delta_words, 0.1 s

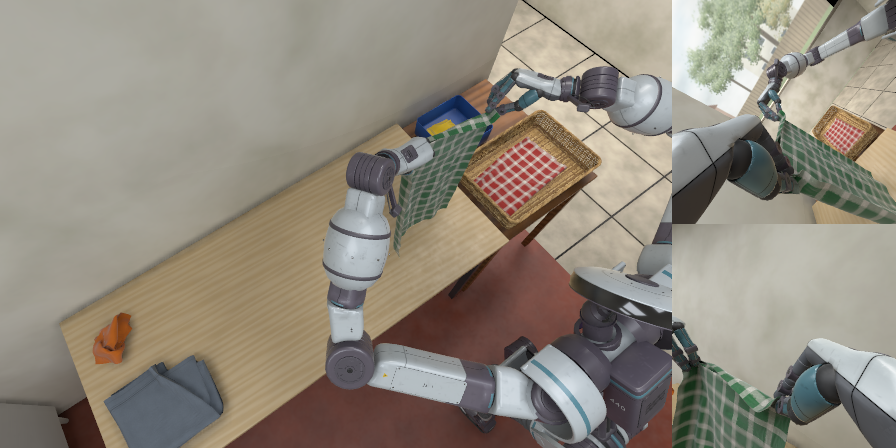R 402 929 797, -66 74 -11, -62 -46 63, 0, tips 21 48 153, 31 62 155, 6 59 154. L 158 929 626, 2 88 48, -84 28 -47, 0, tips 21 -46 155, 30 -64 155, 9 -63 155. Base. Camera 1500, -3 90 43, 100 4 0

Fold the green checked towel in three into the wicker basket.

R right 3 up 12 near 7 ccw 1 tipleft 1t505536483i497474487m501490494 L right 1 up 17 near 5 tipaway 1 tipright 1 open 1t504459481i498527487m498514492 B500500500
